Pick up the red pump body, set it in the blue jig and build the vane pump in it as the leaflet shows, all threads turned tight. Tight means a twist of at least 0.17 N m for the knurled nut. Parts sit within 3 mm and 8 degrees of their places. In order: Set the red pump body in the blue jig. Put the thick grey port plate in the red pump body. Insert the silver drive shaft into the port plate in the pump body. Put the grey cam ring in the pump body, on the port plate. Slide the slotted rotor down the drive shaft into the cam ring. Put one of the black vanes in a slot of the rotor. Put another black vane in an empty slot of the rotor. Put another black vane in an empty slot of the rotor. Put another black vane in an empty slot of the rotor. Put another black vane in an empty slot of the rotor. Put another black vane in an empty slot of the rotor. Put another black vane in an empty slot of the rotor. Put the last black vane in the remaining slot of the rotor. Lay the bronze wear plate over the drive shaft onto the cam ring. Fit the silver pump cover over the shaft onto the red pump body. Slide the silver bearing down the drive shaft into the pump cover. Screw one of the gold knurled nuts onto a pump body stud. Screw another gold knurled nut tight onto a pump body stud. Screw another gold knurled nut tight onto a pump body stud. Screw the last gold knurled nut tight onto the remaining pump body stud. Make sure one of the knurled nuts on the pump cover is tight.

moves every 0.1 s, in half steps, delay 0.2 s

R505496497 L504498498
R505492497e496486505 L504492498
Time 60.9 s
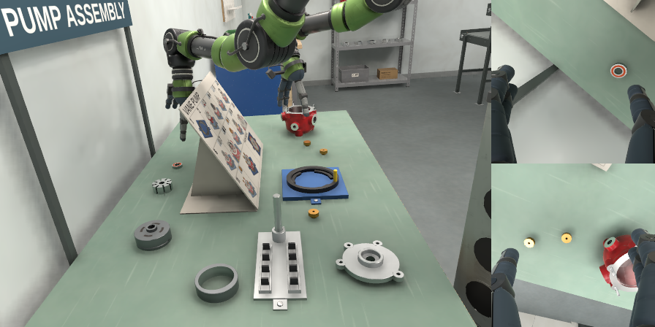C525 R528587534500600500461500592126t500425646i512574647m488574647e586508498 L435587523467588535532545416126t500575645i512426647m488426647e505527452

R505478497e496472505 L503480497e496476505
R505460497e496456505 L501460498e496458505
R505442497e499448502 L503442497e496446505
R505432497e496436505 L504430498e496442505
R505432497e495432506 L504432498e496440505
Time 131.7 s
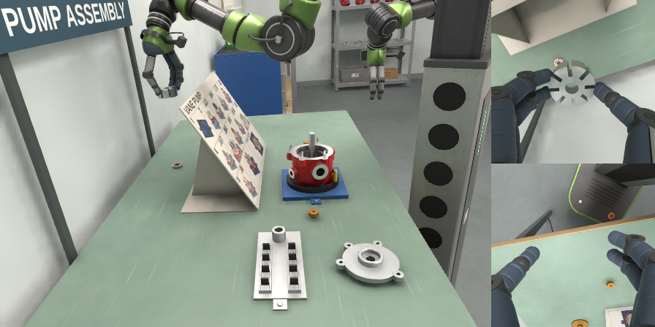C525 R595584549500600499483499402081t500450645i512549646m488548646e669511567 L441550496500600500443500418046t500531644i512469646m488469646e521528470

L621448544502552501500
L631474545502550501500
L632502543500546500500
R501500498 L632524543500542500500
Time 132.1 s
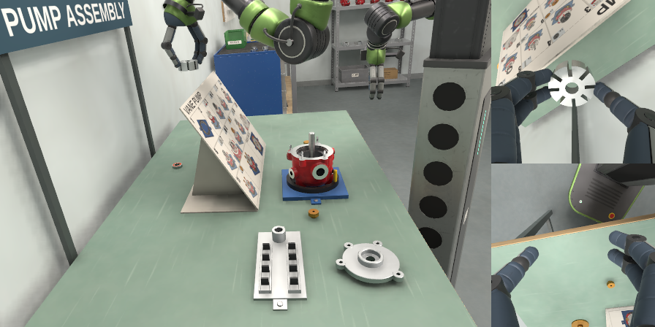C525 R595584549500600500483500401082t500450645i512549646m488549646e669511567 L459538504498600501421499439046t500531644i512469646m488469646e531530468

L626544541500536497500
L623560538500534497500
L617572536498532496500
L614580536498530496500
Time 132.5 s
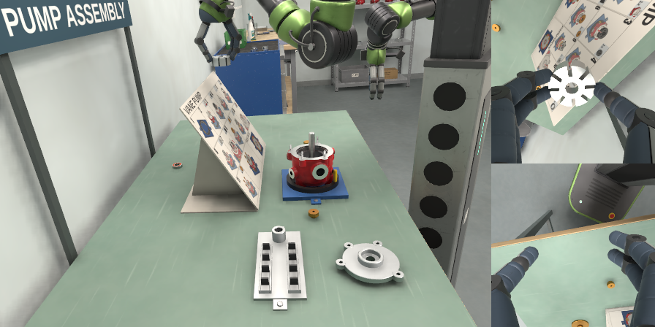C525 R595584549500600500483500401082t500449645i512549646m488549646e669511567 L480542511498600501409499459046t500531644i512469646m488469646e544532459

L610586535498528496500
L607588535501528496500
L603586537501528496500
L599580538503526497500
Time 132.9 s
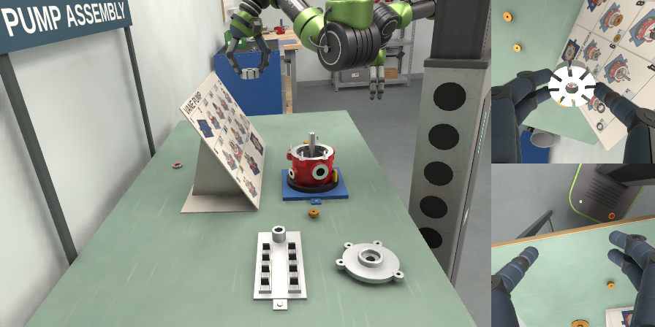C525 R595584549500600500483500401082t500449645i512549646m488549646e669511567 L499555518499600499403499476046t500531644i512469646m488469646e549532449

L585564539503522497500
L566544536504518498500
L541524525503512500500
hold
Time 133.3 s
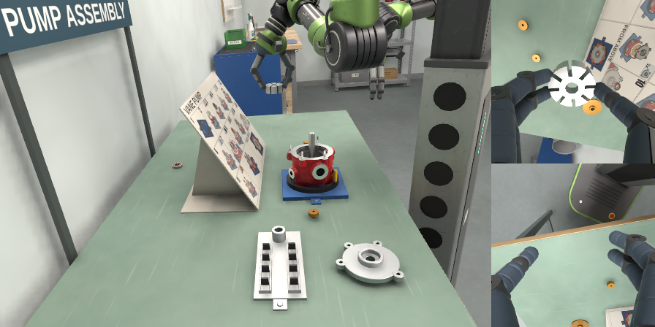C525 R595584549500600500483500401082t500449645i512549646m488549646e669511567 L515567524500600499400500491046t500531644i512469646m488469646e549532444

L507504504501502498500
hold
hold
hold
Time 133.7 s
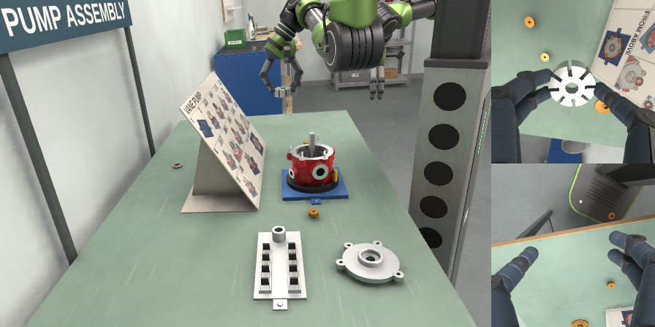C525 R595584549500600500483500401082t500449645i512549646m488549646e669511567 L518569527500600500400500495046t500531644i512469646m488469646e548532444

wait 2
R498500499 L498498496
hold
R497500497
hold
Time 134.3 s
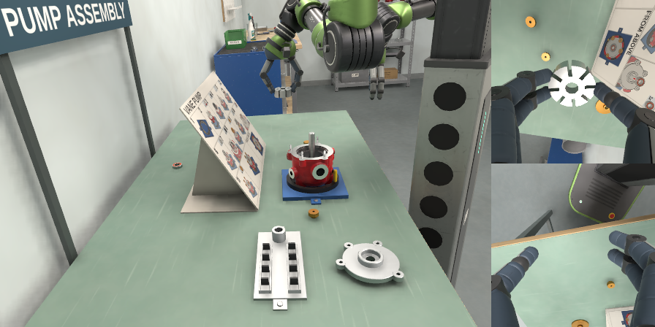C525 R595584549500600500483500401082t500449645i512549646m488549646e669511567 L518569527501600500400501494046t500531644i512469646m488469646e548532444

hold
hold
L500498500 B500500501
B497501508
B491503521
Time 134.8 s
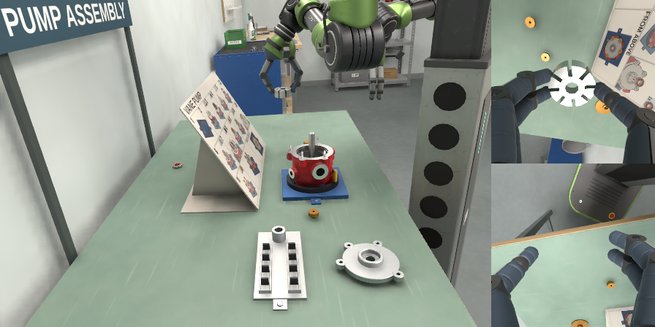C525 R595584549500600500483500401082t500449645i512549646m488549646e669511567 L518569527501600501400501494046t500531644i512469646m488469646e548532444

L501498496 B484505537
B478507550
B474508561
B470509568
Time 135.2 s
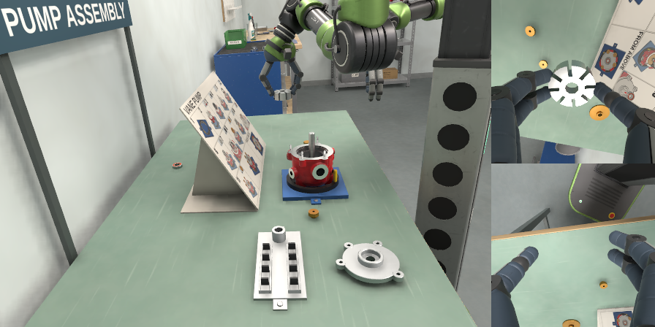C525 R592584544500600499493499400082t500449645i512549646m488549646e664511569 L518570514501600500401501485046t500531644i512469646m488469646e556532434

B469510573
B469510573
B470508570
B473507563
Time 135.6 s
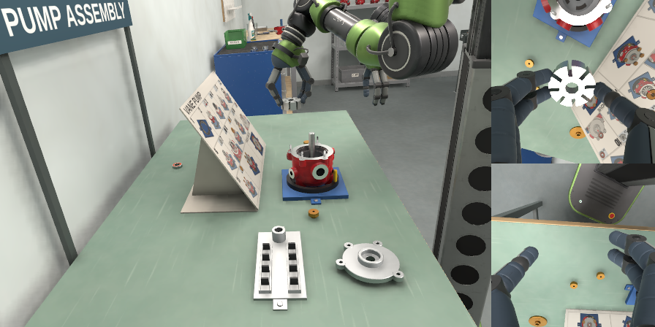C525 R589584530500600500514500401082t500449645i512549646m488549646e654511570 L522570486501600501407501464046t500531644i512469646m488469646e576532416

B478507553
B483506539
B489504525
hold
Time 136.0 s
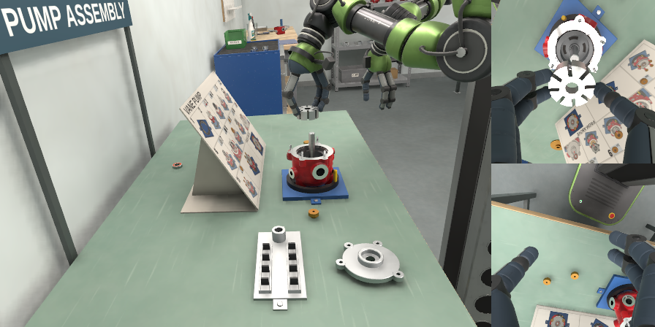C525 R588584520500600500529500404082t500449645i512549646m488549646e646511569 L530569466500600501413501450046t500531644i512469646m488469646e594532406

hold
R496500505500500500500
R497500503
Lt500480495i500518495m500518495
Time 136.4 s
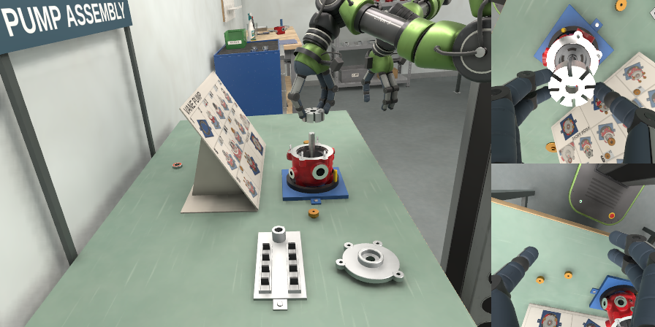C525 R588584519500600500531500405082t500449645i512549646m488549646e645511569 L530570464500600501414501449046t500531644i512469646m488469646e596532405

hold
hold
R503500497
hold
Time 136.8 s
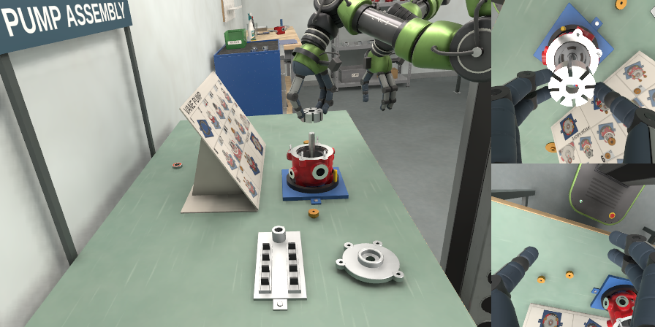C525 R588584520500600500531500405082t500449645i512549646m488549646e645511569 L530569464500600501414501449046t500532645i512469646m488469646e595532405

hold
hold
hold
hold
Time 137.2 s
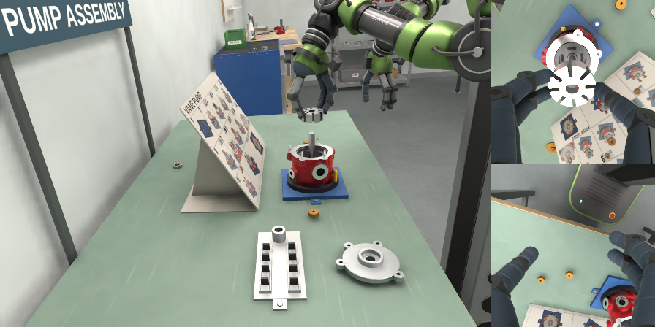C525 R588584520500600500531500405082t500449645i512549646m488549646e645511570 L530570464501600501414501449046t500532645i512469646m488469646e596532405

L501512498
L502526501500502500500
L500534503
L500534503
L499522502
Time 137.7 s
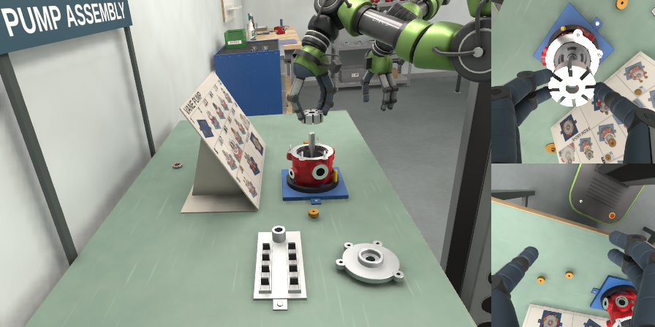C525 R588584520500600500531500405082t500449645i512549646m488549646e645511570 L530572464501600501414501449046t500532645i512469646m488469646e596532405

hold
hold
hold
L503506500
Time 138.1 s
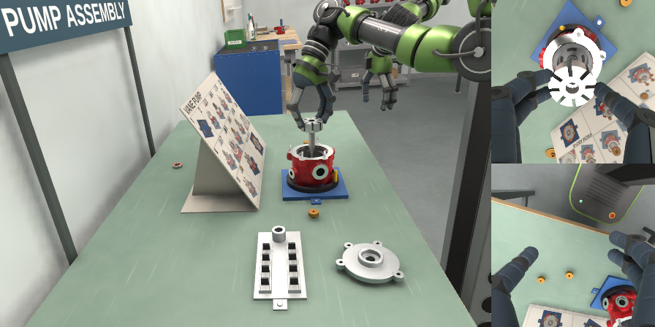C525 R588584520500600500531500405082t500449645i512549646m488549646e645511570 L530576465501600501414501449046t500532645i512469646m488469646e596532405

L503514503
L503518503
L502518501
hold
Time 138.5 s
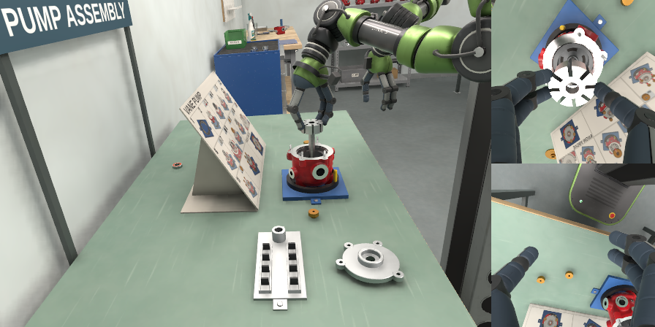C525 R588584520500600500531500405082t500449645i512549646m488549646e645511570 L530578465501600501414501449046t500532645i512469646m488469646e596532404

hold
L501500498
hold
hold
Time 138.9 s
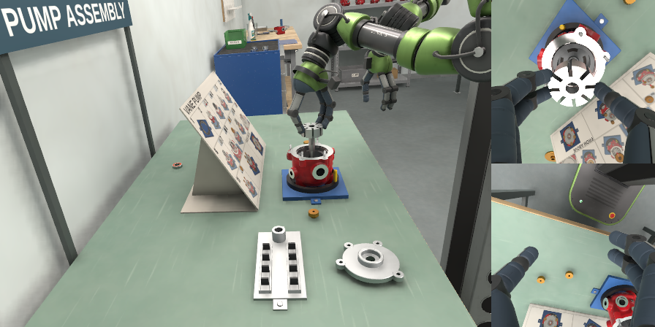C525 R588584520500600500531500405082t500449645i512549646m488549646e645511570 L530580465501600501414501449046t500532645i512469646m488469646e596532404

L501516498
L501536498
L501552498
L501558498
L501556498
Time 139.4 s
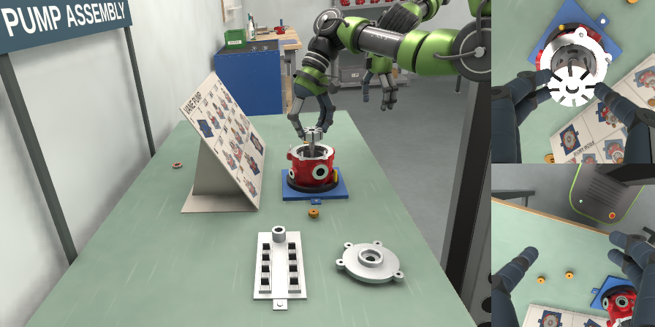C525 R588584520500600500531500405082t500449645i512549646m488549646e645511570 L530585465501600501414501449046t500532645i512469646m488469646e596532404

L501550498t500484497i500513497m500514497
L501532498t500495499i500505499m500505499
Lt500501500i500499500m500499500
Lt500502500i500498500m500498500
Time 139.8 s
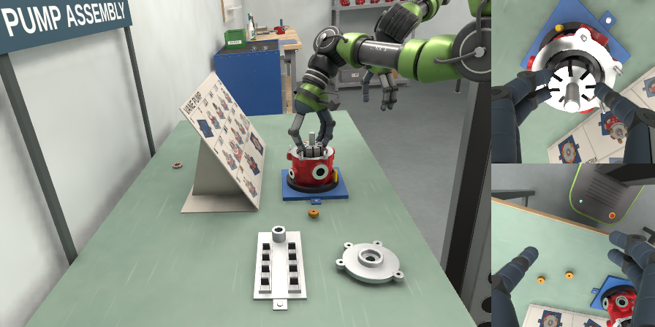C525 R588584520500600500531500405082t500449645i512549646m488549646e645511570 L530593465501600501414501449047t500533645i512469646m488469646e596532404

Lt500502500i500497500m500497500
L501500498t500503500i500496500m500496500
Lm500496500
Li500496500m500496500
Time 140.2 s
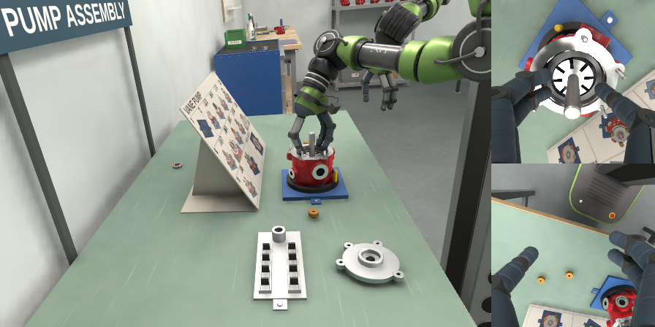C525 R588584520500600500531500405082t500449645i512549646m488549646e645511570 L530594465501600501414501449052t500535645i512466646m488466646e596532404

Lt500503500m500495500
Li500495500
Li500495501m500495501
Lt500504501i500495501m500494501
Li500494501
Lt500505501m500494501
Li500494501m500494501
Li500493501m500493501
Lt500506500
hold
Li500492501m500492501
L501492498t500507500
L501472498
L501450498t500493501i500508500m500509500
L500430497502498501500t500488501i500511500m500511500
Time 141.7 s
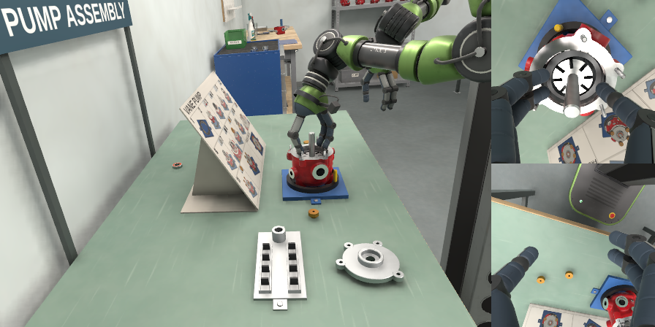C525 R588584520500600500531500405082t500449645i512549646m488549646e645511570 L530593465501600501414501449061t500539645i512461647m488460647e596532404

L501424487508484499500t500488500i500512499m500512499
L499424470520460496500t500488500i500513500m500513500
L493440447529438494500t500487500i500513500m500513500
L485466420532422496500t500488500i500512500m500512500
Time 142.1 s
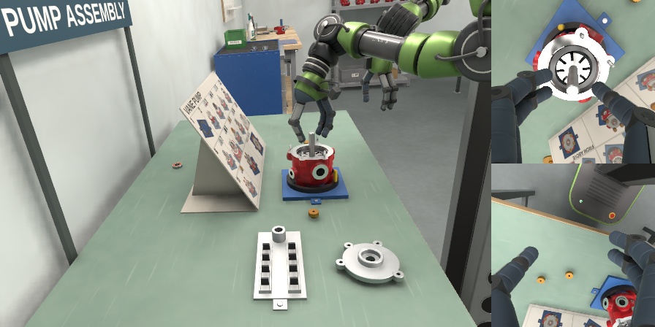C525 R588584520500600500531500405082t500449645i512549646m488549646e645511570 L530582464500600504416502445040t500528646i512471647m488471647e597531403

L474496395530416502500t500495499i500504499m500504499
L467526376523414507500t500487495i500511497m500510497
L461546368518416510500t500497499i500502499m500502499
L459560364515418510500t500492497i500507498m500507498
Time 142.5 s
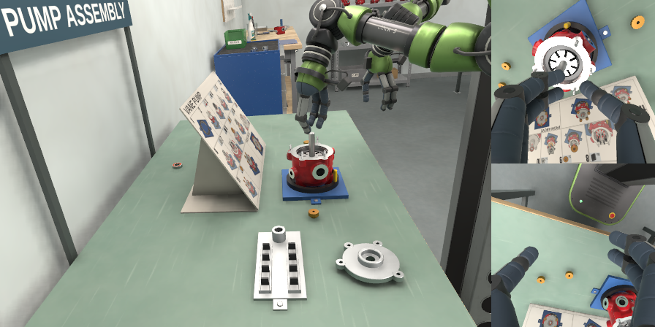C525 R588584520500600500531500405082t500449645i512549646m488549646e645511570 L527577452496598521447516417016t500516645i512483646m488483646e607530400

L458568365512422513500t500504502i500499501m500500501
L458574365509424514500t500499500i500502500m500502500
L460576367508426515500t500505503i500498502m500498502
L460578367508426515500i500499501m500499501
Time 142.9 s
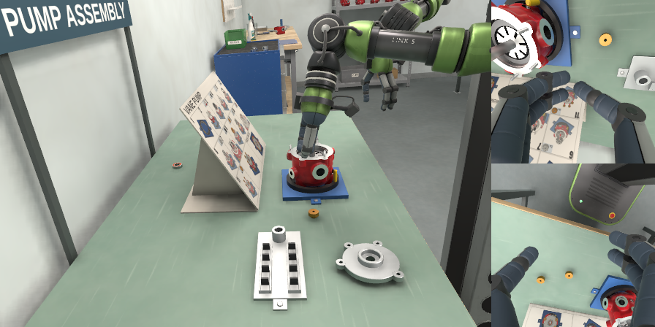C525 R588584520500600500531500405082t500449645i512549646m488549646e645511570 L520586429479595525489523403006t500511644i512488645m488488645e616528406

L460576372508428515500t500503501
L461572381508434515500
L469560399505444512500
L476548421505456510500
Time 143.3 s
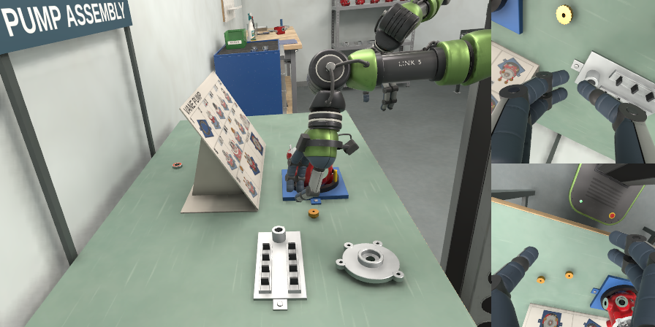C525 R588584520500600500531500405082t500449645i512549646m488549646e645511570 L512600405461590517531531410010t500514645i512487647m488487646e613529415

L485532447502470507500
L491516471
hold
hold
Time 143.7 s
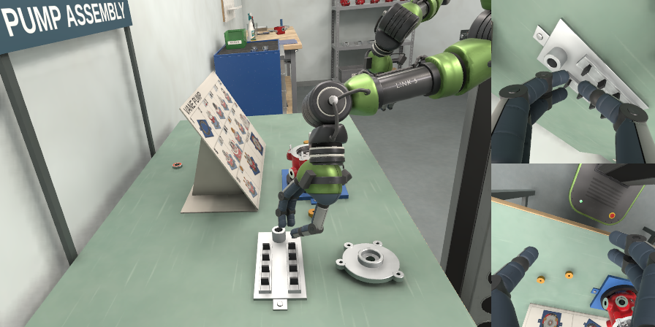C525 R588584520500600500531500405082t500449645i512549646m488549646e645511570 L509607395454588511547535419011t500514645i512487647m488487646e609530417

hold
hold
L499514502
L499528502
L499534502
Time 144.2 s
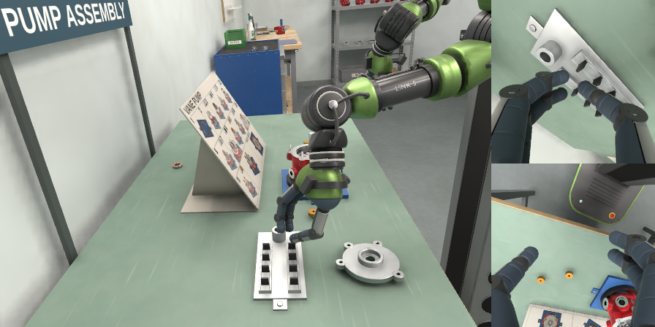C525 R588584520500600500531500405082t500449645i512549646m488549646e645511570 L509607394453588510548534419011t500514645i512487647m488487646e608530417

L500532503
L500520500
L500510500
hold
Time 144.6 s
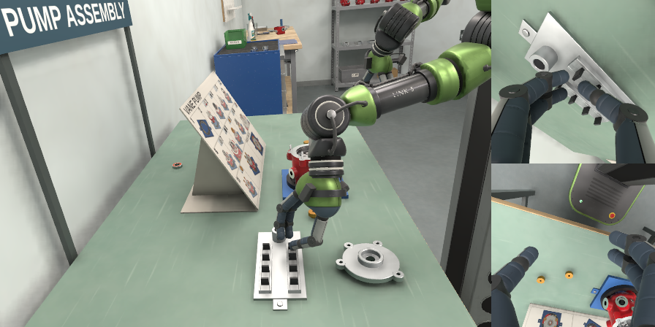C525 R588584520500600500531500405082t500449645i512549646m488549646e645511570 L508612394454588510548534419011t500514645i512487647m488487646e607531417

Lt500497500i500504500m500504500
Lt500496500i500505500m500505500
Li500505500m500505500
Lt500496500i500505500m500505500
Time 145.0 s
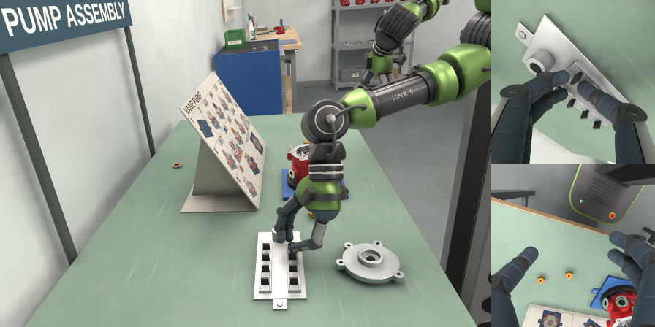C525 R588584520500600500531500405082t500449645i512549646m488549646e645511570 L508613394454588510548534419005t500512645i512489647m488489647e607531417

Lt500496500i500505500m500505500
Lt500496500m500504500
Lt500499499i500502499m500501499
Lt500497498i500504497m500502498
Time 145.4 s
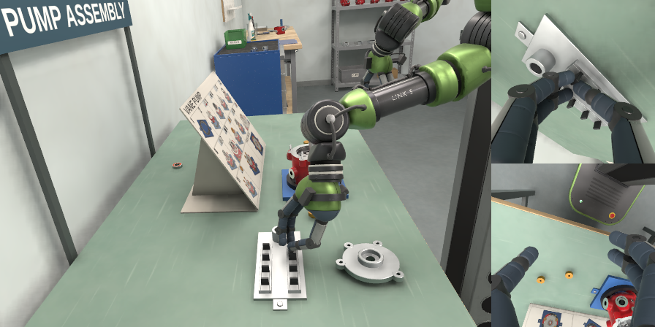C525 R588584520500600500531500405082t500449645i512549646m488549646e645511570 L508613394454588510548534419000t500508645i512493647m488495647e606531417

hold
Lt500496498i500505498m500502499
hold
L501494498
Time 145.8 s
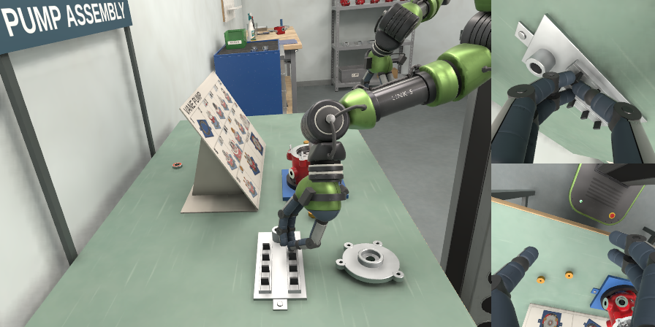C525 R588584520500600500531500405082t500449645i512549646m488549646e645511570 L508613394454588510548534419000t500507644i512494646m488496645e606531417

L501486498t500497499
L501480498
L500480500
L500486500
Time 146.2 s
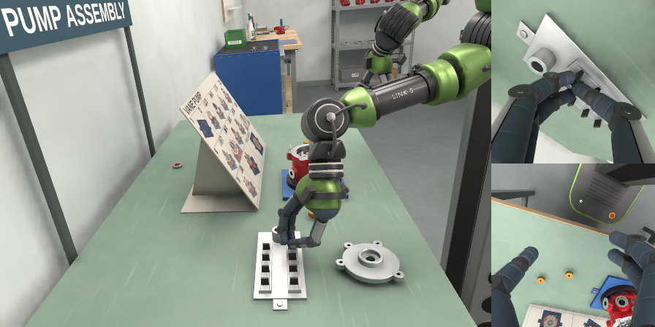C525 R588584520500600500531500405082t500449645i512549646m488549646e645511570 L508611394454588510547534419000t500507644i512494646m488496645e607531417

hold
hold
hold
L508490518501500498500
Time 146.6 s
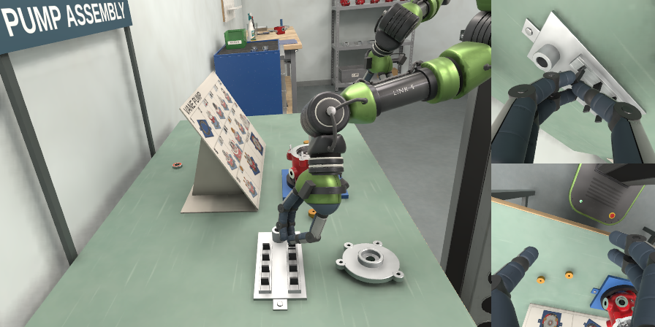C525 R588584520500600500531500405082t500449645i512549646m488549646e645511570 L508610394454588510548534419000t500507644i512494646m488496645e607530417

L516480540
L519470575503498497500
L521464603505498497500
L516456628507498498500
L513452641508498499500
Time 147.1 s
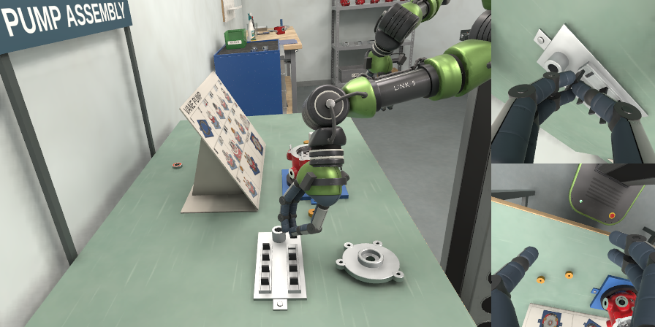C525 R588584520500600500531500405082t500449645i512549646m488549646e645511570 L510606402454588510549534420000t500507644i512494646m488497645e611530414

L509448648509498502500
L508444650509498502500
L512442648507498504500
L517440648507498504500
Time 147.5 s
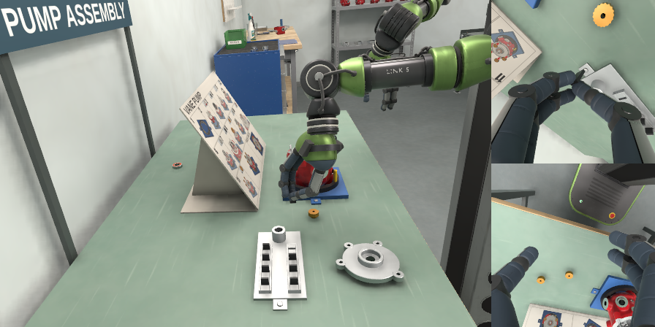C525 R588584520500600500531500405082t500449645i512549646m488549646e645511570 L512598425454588512550537422000t500507644i512494646m488497645e610530406

L528440644507500504500
L539444635507500501500
L545460613
L546482588
